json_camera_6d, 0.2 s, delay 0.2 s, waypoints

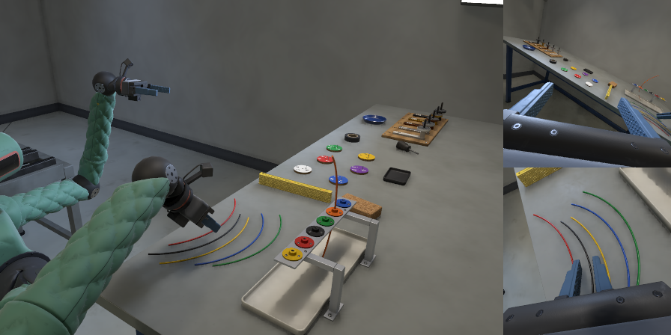R -95 132 939, 46 53 71, 67 32 -67, 20. L -322 -270 1421, 98 16 -12, -16 25 -95, 110. Camera 1408, 2 -91 -41
{"right": {"position": [-0.095, 0.132, 0.939], "rotation": [0.584, -0.783, 0.213, 0.671, 0.319, -0.670], "gripper": 0.020}, "left": {"position": [-0.322, -0.270, 1.421], "rotation": [0.120, -0.954, -0.275, -0.161, 0.255, -0.954], "gripper": 0.110}}

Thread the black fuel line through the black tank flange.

{"right": {"position": [-0.095, 0.149, 0.947], "rotation": [0.583, -0.784, 0.216, 0.673, 0.316, -0.669], "gripper": 0.020}, "left": {"position": [-0.322, -0.269, 1.422], "rotation": [0.119, -0.954, -0.275, -0.161, 0.255, -0.954], "gripper": 0.110}}
